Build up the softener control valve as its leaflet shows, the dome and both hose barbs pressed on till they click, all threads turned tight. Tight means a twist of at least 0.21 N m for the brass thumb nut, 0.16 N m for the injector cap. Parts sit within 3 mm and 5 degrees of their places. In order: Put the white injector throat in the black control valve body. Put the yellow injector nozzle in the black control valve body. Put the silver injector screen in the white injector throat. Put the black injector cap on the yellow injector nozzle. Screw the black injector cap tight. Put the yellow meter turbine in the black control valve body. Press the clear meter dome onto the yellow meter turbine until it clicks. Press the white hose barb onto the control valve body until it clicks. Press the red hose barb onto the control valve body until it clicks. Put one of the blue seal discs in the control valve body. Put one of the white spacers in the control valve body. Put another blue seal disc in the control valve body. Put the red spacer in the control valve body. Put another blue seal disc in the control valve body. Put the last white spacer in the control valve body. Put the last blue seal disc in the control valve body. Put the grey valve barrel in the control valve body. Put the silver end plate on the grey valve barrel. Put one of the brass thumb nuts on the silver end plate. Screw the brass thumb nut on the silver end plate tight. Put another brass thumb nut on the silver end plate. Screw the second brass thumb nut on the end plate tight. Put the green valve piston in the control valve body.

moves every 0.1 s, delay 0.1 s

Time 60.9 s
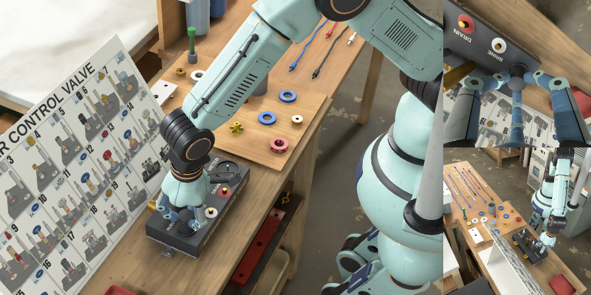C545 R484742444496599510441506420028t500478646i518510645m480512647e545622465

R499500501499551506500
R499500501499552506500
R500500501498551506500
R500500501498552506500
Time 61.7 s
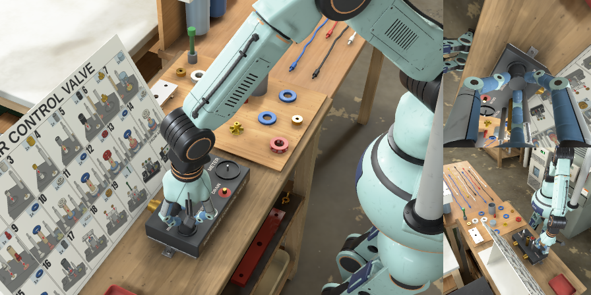C545 R484742444496599511413491549028t500479646i519511646m480512646e545622465

R500500501498552506500
R500501501499552506500
R500501501499552506500
R500500501499551506500
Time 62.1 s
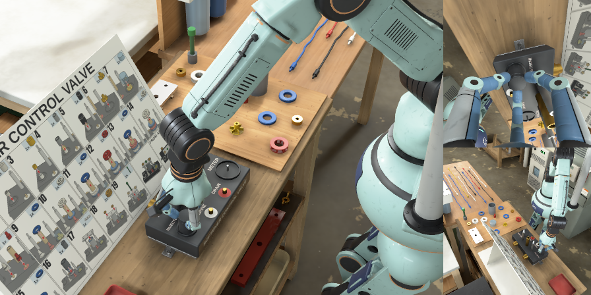C545 R484742444496599510483489598028t500479645i519511646m481512646e545623465

R500500501498552505500i483493493
R500501501498552505500
R500501501499548505500
R500500501500530504500
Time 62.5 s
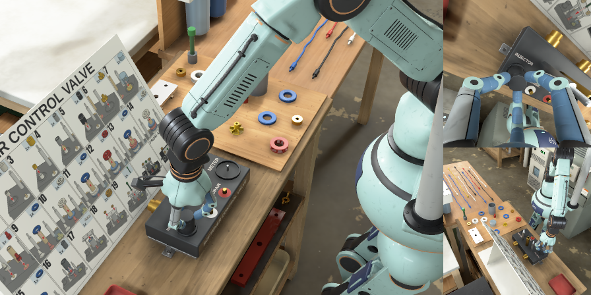C545 R483742444496599510549493587028t500479645i519511647m481512646e545623465

R501500501500511501500
R501500501500502500500
hold
Rt500509497i487495494m512493495
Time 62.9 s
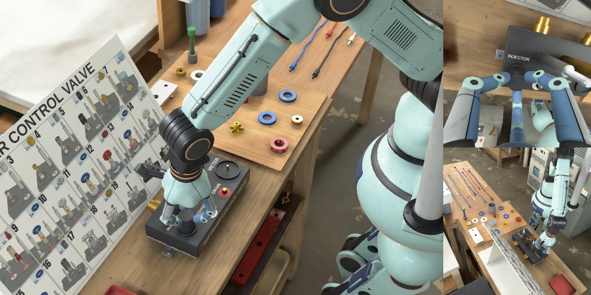C545 R483742444496599510571495570028t500478646i519511647m481511645e545623465

R500501500501497500500t500503499i496498498m504498498
R500501500501494499500t500499500i501501500m499501500
R500500501501492499500t500497500i503502500m498502500
R500500501500488499500t500497500m498502500
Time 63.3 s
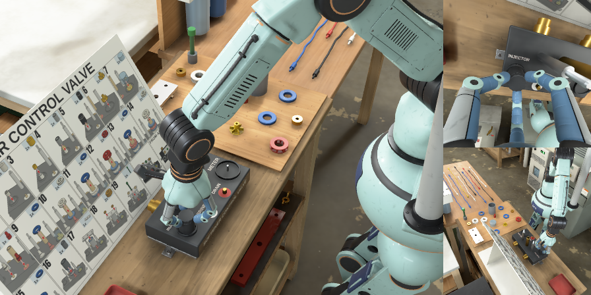C545 R483742444496599511568495573030t500477646i520512647m480511645e545623465

R500500500501472497500
R500500500502455495500
R500500500502447494500i502501500
R500500500502445494500t500499500
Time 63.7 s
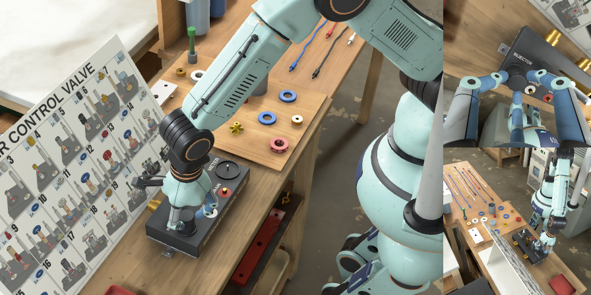C545 R483742444496599511523490597036t500474646i522513647m478513646e545623465

R500500500502446495500m499500501
R500500500502446494500
R500500500502446494500t500499501m499500501
R500500500502445494500t500499500m499500500
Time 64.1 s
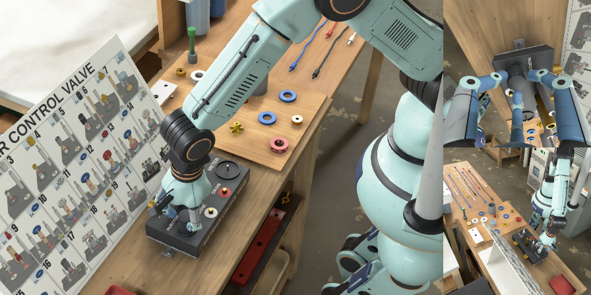C545 R484742444496599511444489582038t500474646i524514647m477514646e545623465

R500500500502446494500
R500500500502446494500
R500500500502446494500
R500500500502446494500
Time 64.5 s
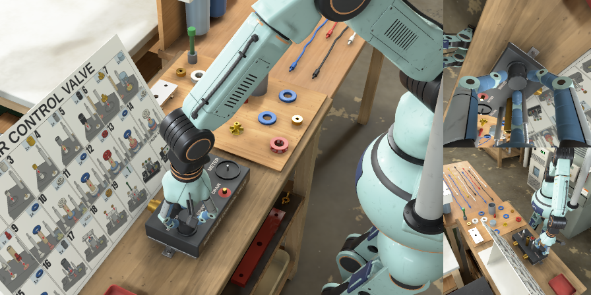C545 R483742444496599511404493526039t500473646i524514647m476513646e545623465

R500500500502445494500
R500500500502445494500
R500500500503446494500
R500500500503446495500
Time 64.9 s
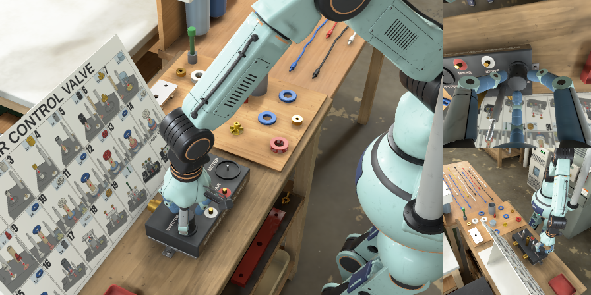C545 R484742444496599511421503439039t500473646i524514647m476513646e545623465

R500500500502445494500
R500500500502446494500
R500501500502446494500
R500500500502446494500
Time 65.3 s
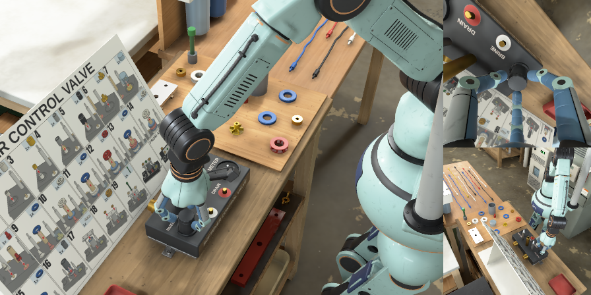C545 R483742444496599511481510402039t500473646i524514647m476513646e545623465

R500500500502446494500
R500500500502446495500
R500500500502446495500
R500500500503446494500
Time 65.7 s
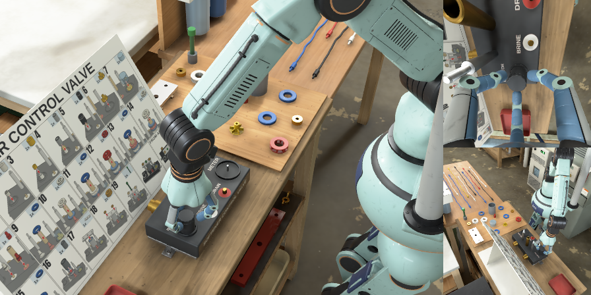C545 R484742444496599511566511426039t500473646i524514647m476513646e545622465

R500500500503446494500
R500500500502446494500
R500500500502445494500
R500500500502449495500
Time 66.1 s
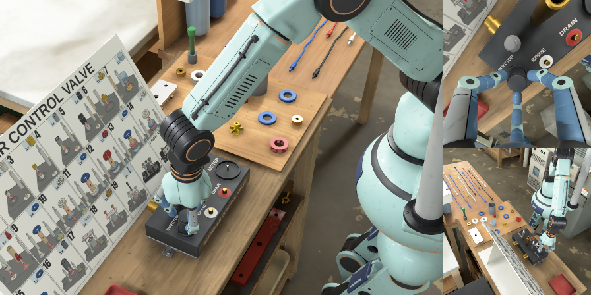C545 R484742444496599511600504498039t500473646i524514647m476513646e545623465

R500500500501469497500
R500500500500489499500
hold
R500500500500500500500
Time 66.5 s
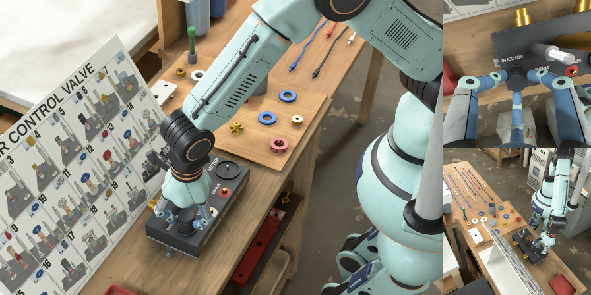C545 R483742444496599511593500536039t500473646i524514647m476513646e545623465

Rt500504500i495497499m504498500
hold
hold
Rt500504500i496497500m504498500
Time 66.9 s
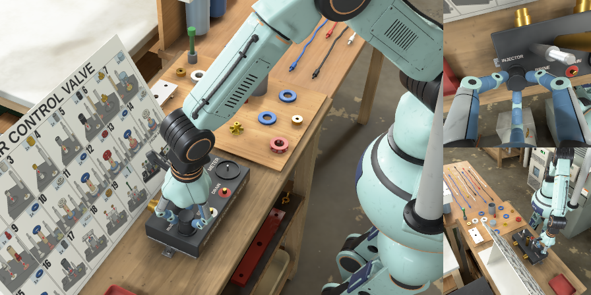C545 R483742444496599511593500536032t500476646i521512646m479512646e545623465

Rt500502499i497498499m503498499
Rt500508497i489493495m511494495
Rt500514494i481489490m519489490
Rt500516493i479488488m521488488
R500500500500503500500
R500500500499521502500
R500499500499540504500t500515493
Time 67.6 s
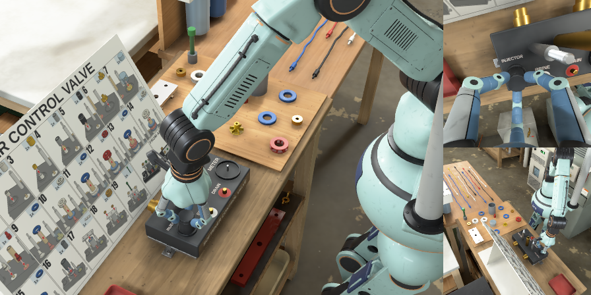C545 R484743444496599511595501531028t500478646i519511646m481511646e545623465

R500499500498548505500
R500500500498549506500
R500500500498550506500
R500499500498551505500
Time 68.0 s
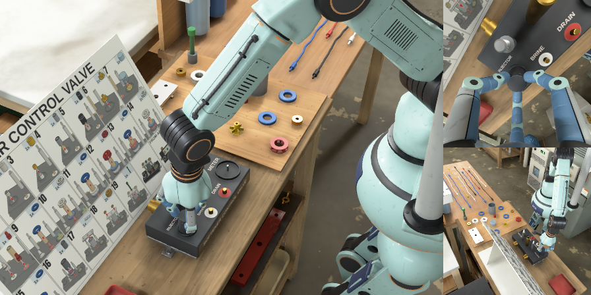C545 R484743444496599511592508461028t500478646i519510646m481511646e545623465

R500499500498551505500i480491489m519488489
R500500500498549506500
R500499500498549506500
R499499500498550506500
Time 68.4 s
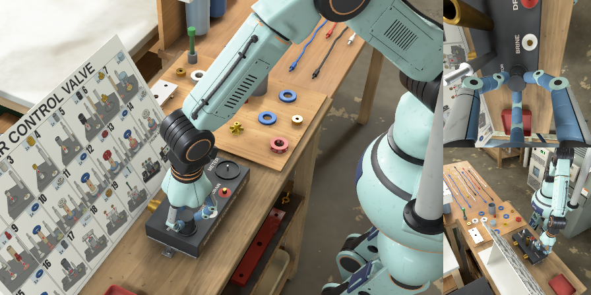C545 R484743444496599510531511406028t500477646i518510645m481511646e545623465

R499499501499551505500t500516492i481491491
R500499501499550505500
R500499501498550506500
R500499501498550507500
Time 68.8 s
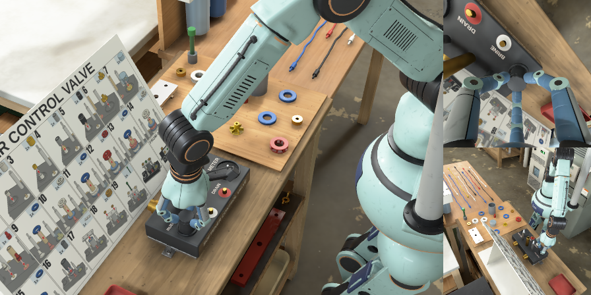C545 R484743444497599511457508410028t500478646i518511644m480511646e545623465

R499499501499550506500
R499499500499550506500
R500500501499549506500
R500499501498550506500
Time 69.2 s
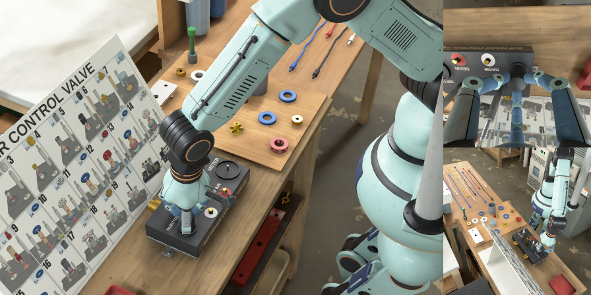C545 R484743444496599511407500463028t500478645i518511645m480511646e545623465

R500499501498550506500t500515493i482490492m521487488
R500500501499548505500
R500500501499539504500
R500500501499529503500
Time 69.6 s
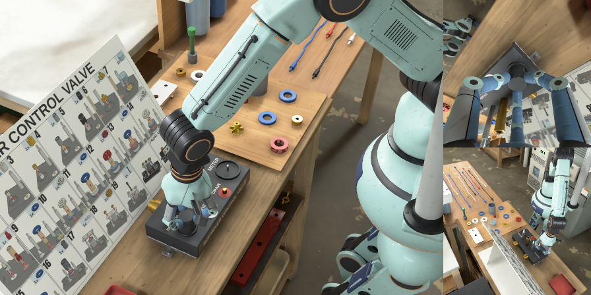C545 R484743444496599510403494525028t500479645i519510645m481512647e545623465

R500500500500524503500i479492490
R500500500500523503500
R500500500500523503500i478494490m517484487
R499500500500523502500m516482487
